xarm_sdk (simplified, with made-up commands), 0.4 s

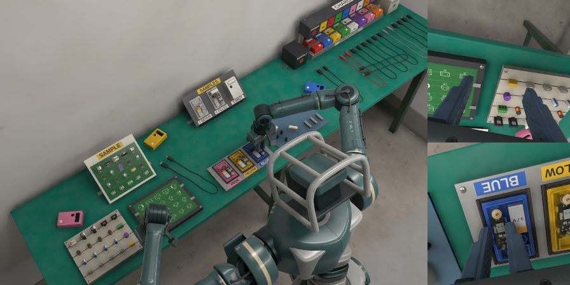R 442 -174 44, -1 0 -100, 0 100 0, 18. L 344 392 133, 22 14 -97, -1 99 14, 60. Base. Camera -282 543 1474, 49 -33 -81, -60 -80 -3
right.set_servo_cartesian([441.6, -174.2, 44.0, -180.0, -0.5, -179.7])
right.set_gripper_position(135)
left.set_servo_cartesian([343.9, 391.7, 132.7, 172.0, 12.5, 178.7])
left.set_gripper_position(466)
base.move(0.0, 0.0, 0.0)

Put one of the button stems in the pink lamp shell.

right.set_servo_cartesian([440.7, -174.5, 52.8, -179.9, -0.6, -179.7])
right.set_gripper_position(143)
left.set_servo_cartesian([343.8, 391.8, 132.5, 172.0, 12.4, 178.7])
base.move(0.1, -0.1, 0.0)
